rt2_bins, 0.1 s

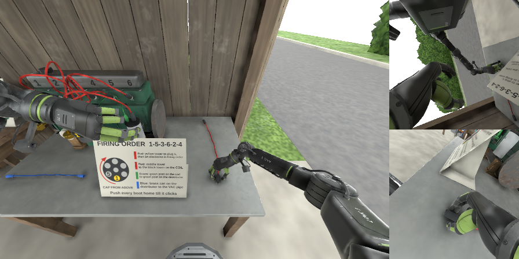R 463 -129 16, -20 6 -98, 12 99 4, 32, tips 15 23 125, 24 70 126, 6 70 125, -10 40 66, -21 39 60. L 384 190 447, 65 -58 -50, 67 74 0, 68, tips 14 -5 124, 24 -88 125, 7 -89 125, -10 -40 66, -21 -39 60. Base. Head 0 41. Camera 106 1 678, 75 0 -66, 0 -100 0

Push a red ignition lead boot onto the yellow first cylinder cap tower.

0 128 128 129 128 128 128 169 128 128 128 128 128 128 128 128 128 128 128 128 128 128 128 128 128 128 128 128 128 73 128 128 128 128 128 128 128 128 128 128 128 128 128 128 128 128 128 128 128 128
